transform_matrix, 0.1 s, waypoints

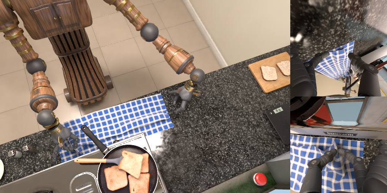R 696 -150 67, 54 17 -82, 18 -98 -9, 1, tips 0 -13 145, 23 100 131, 0 5 147, -23 96 135. L 681 457 64, 28 -46 -84, 88 -24 42, 50, tips 0 35 145, 23 -103 129, 0 -33 146, -23 -103 129. Camera 976 57 1257, -32 20 -93, 37 93 7
right matrix: 0.821 0.177 0.544 0.696 0.095 -0.980 0.174 -0.150 0.564 -0.091 -0.821 0.067; gripper: 0.001; thumb: 0.000 -0.013 0.145; index: 0.023 0.100 0.131; middle: 0.000 0.005 0.147; ring: -0.023 0.096 0.135
left matrix: 0.392 0.877 0.278 0.681 0.856 -0.238 -0.458 0.457 -0.336 0.417 -0.844 0.064; gripper: 0.050; thumb: 0.000 0.035 0.145; index: 0.023 -0.103 0.129; middle: 0.000 -0.033 0.146; ring: -0.023 -0.103 0.129

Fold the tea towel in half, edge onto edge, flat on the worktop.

right matrix: 0.816 0.184 0.548 0.697 0.098 -0.978 0.183 -0.150 0.569 -0.095 -0.817 0.067; gripper: 0.000; thumb: 0.000 -0.012 0.145; middle: 0.000 0.004 0.146; ring: -0.023 0.101 0.130
left matrix: 0.390 0.878 0.277 0.682 0.855 -0.234 -0.462 0.456 -0.341 0.417 -0.843 0.063; gripper: 0.051; thumb: 0.000 0.036 0.145; ring: -0.023 -0.104 0.128
